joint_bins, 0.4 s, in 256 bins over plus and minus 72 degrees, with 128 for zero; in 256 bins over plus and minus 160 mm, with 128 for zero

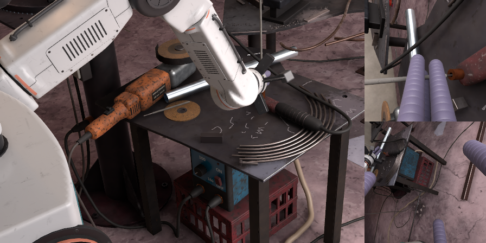R joints 144 64 17 96 18 -44 98, 681 -332 737, 50 75 -44, 82 -57 -2, 116. L joints 117 -2 -9 90 32 45 95, 806 419 579, 74 52 -42, -1 -62 -79, 9. Torso joints 410. Camera -13 -632 1377, 39 72 -57, 85 -53 -8

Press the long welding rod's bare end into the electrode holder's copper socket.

127 127 129 128 128 128 128 255 123 127 127 125 128 128 130 0 128
